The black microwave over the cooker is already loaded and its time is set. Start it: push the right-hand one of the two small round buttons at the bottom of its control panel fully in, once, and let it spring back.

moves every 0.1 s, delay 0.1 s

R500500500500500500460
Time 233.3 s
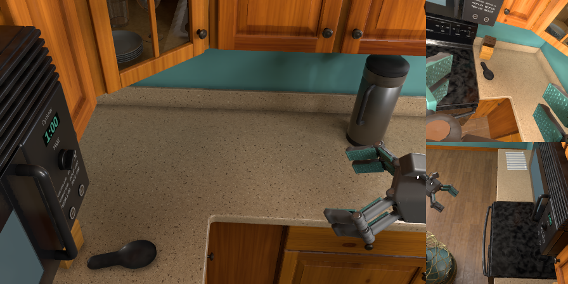C542 R551616357425549544543487589112e622584448

R495502501500499500460
R486505504499497499460
R474510509497494498460
R464513514496491498460
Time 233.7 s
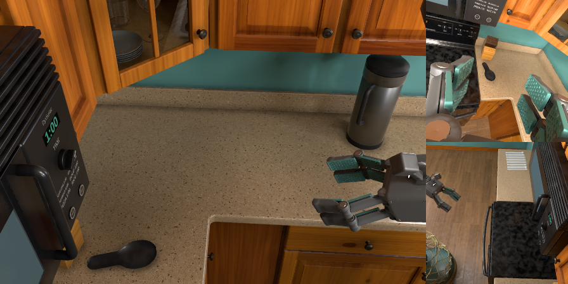C542 R547617358424551541540488591065e621585450

R458515516496490498460
R455517516495489498460
R454517516495488498478e485536531
R453517516495488499500e486537529
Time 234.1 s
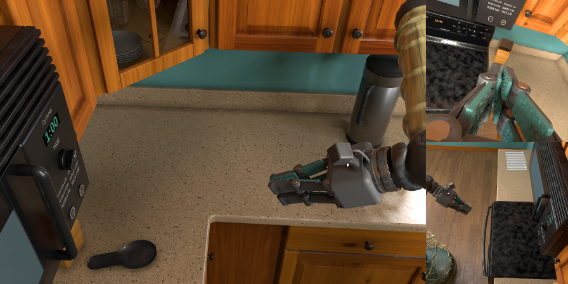C542 R528624365421556526526493596000e615597461

R453517517496489499500e487535525
R454517517496490499500
R454517516496491499500
R454517516497493499500
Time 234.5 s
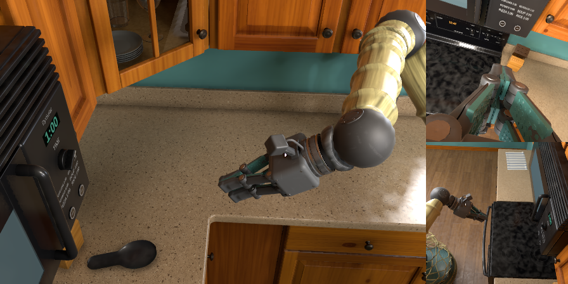C542 R508631373420559510511498599000e610611471

R454517516
R454517517
R453516516500499501500
R453516517
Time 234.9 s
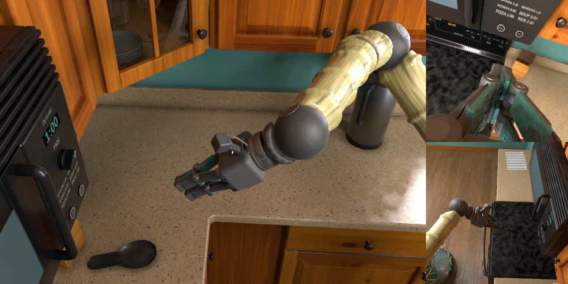C542 R488639381420560505507500600000e604619474

R453516518e482515497
R454516517e481515496
R456516516
R460514514
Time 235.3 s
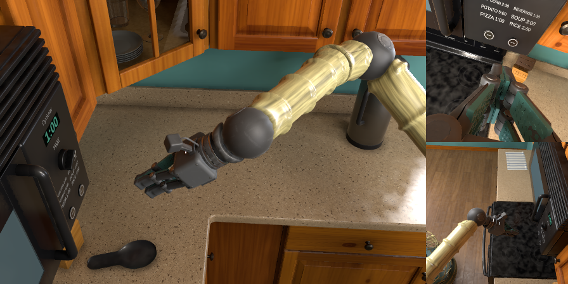C542 R468646389420560505506500600000e596625472

R468512511
R476508508
R486504505
R495500501
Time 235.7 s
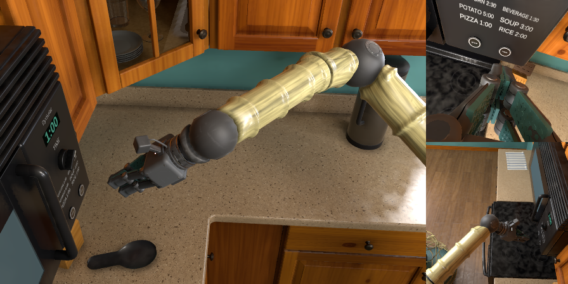C542 R455651393420560505506500600000e590629470

R499499499
hold
hold
hold
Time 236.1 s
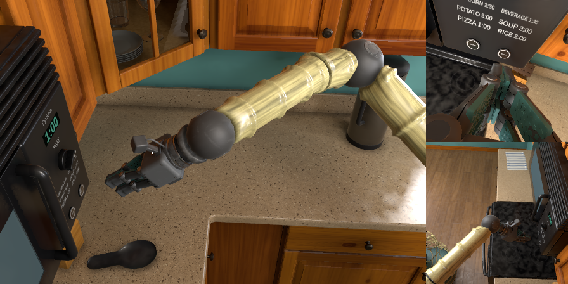C542 R454651394420559505506500600000e590629470

R494506501
R487512501
R481517501
R478518502
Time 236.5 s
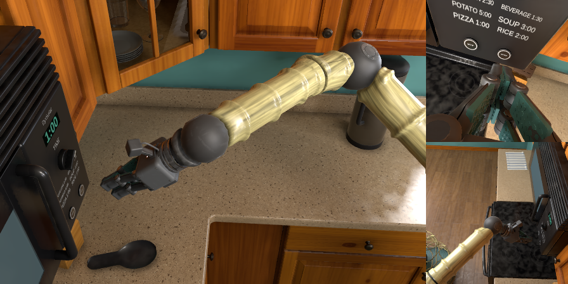C542 R451654394420560505506500600000e588630469

R480514502
R483510501
R486504500
R488502500
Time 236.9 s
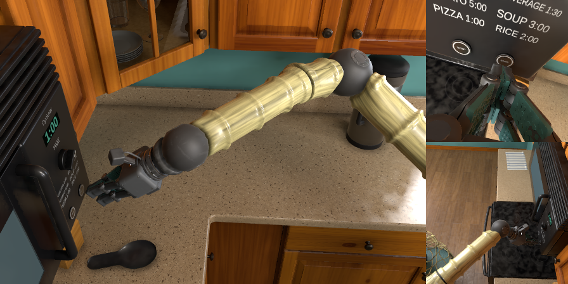C542 R442660395420560505506500600000e583633466

R490501500
R492500500
R493499500
R495499500
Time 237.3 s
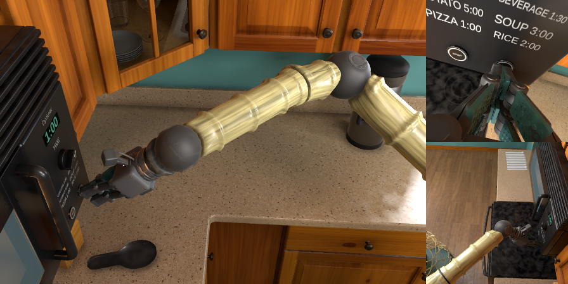C542 R440661395420560505506500600000e581633464

R503499500
R512499500
R521497499e511501512
R526493498
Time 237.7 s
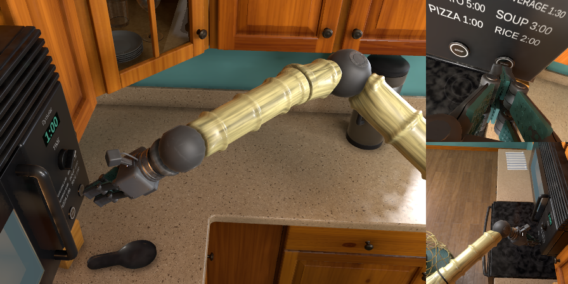C542 R442661395420559505506500600000e582633465

R524491498
R519492498
R510496499
R504499499
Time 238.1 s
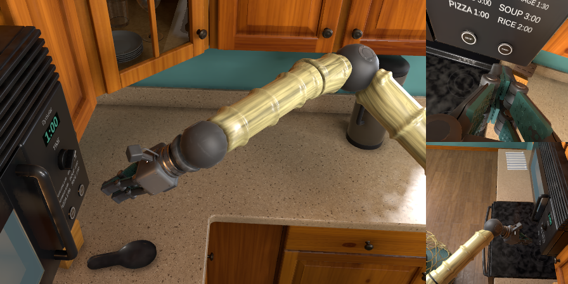C542 R452657395419559505506500600000e588632470

hold
hold
hold
hold
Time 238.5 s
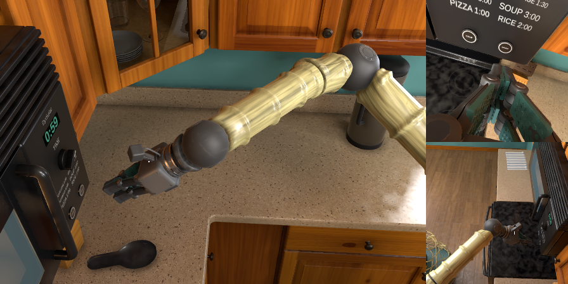C542 R452657395420559505506500600000e588632470

hold
R500499498
hold
hold
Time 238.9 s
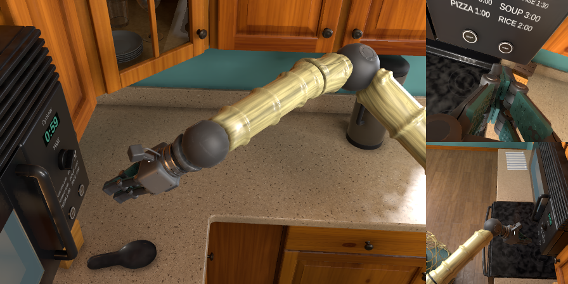C542 R452657394420559505506500600000e588632470

hold
hold
hold
hold
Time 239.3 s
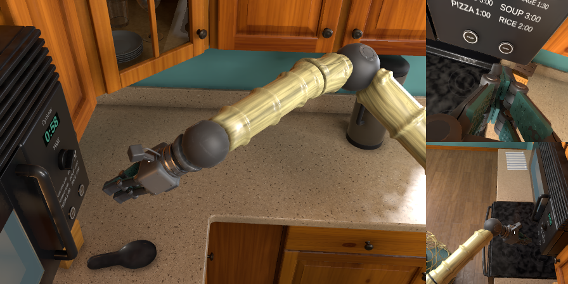C542 R452657394420559505506500600000e588632470

R508497499500500500540
R517494499500500500540
R527490498500500500540
R534488498500500500540
